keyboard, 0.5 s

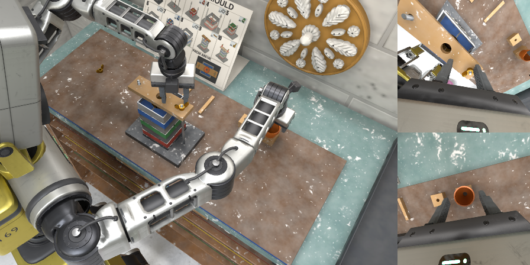R 237 936 640, 18 95 25, 82 0 -57, 68. L -63 798 626, -1 100 0, 100 1 -5, 50. Base. Camera 1893, 0 84 54, 100 0 0

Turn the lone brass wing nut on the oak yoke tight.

L> d16 f8 s15 q7
